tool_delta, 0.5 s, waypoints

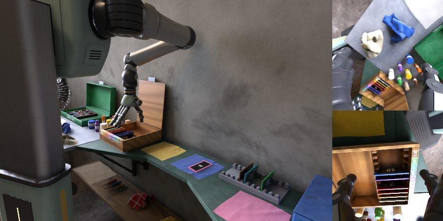R -176 323 1047, 0 100 1, -71 0 -71, 122, tips 0 -71 145, 23 103 129, 0 69 146, -23 99 133. L -602 152 1178, 0 100 -1, 8 1 100, 126, tips 0 76 145, 23 -74 147, 0 -74 147, -23 -74 147. Base. Camera 454, 1 24 97, 100 -2 0

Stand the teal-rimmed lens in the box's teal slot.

R678448491501500500501t500500500i500500500m500499500r500503497 L499500499500500500500 B500500500
